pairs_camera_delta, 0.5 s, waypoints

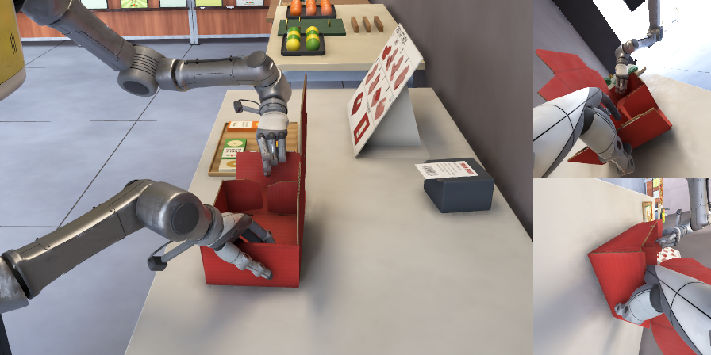R 1 163 1037, 71 68 18, 9 -34 94, 3, tips 19 51 132, 23 71 134, 6 71 133, -12 70 131. L 2 -6 1337, 2 100 4, 1 -4 100, 29, tips 14 -19 122, 17 -81 123, 7 -47 80, -11 -43 71. Base. Camera 627, -3 -90 -43

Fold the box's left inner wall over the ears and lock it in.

R: position x=+0 y=+7 z=+3 rotation rx=-0.2 ry=+0.0 rz=-0.5 grip=-3 thumb thumb_x=+4 thumb_y=+31 thumb_z=-19 index index_x=+0 index_y=-16 index_z=-5 middle middle_x=+0 middle_y=-7 middle_z=-2 ring ring_x=+0 ring_y=-3 ring_z=-1 | L: position x=-9 y=-18 z=-93 rotation rx=+19.9 ry=-0.4 rz=-0.3 grip=-13 thumb thumb_x=+1 thumb_y=-3 thumb_z=+0 index index_x=+0 index_y=+0 index_z=+0 middle middle_x=+0 middle_y=+0 middle_z=+0 ring ring_x=+0 ring_y=+0 ring_z=+0 | base forward=+0 left=+0 turn_left=+0.0
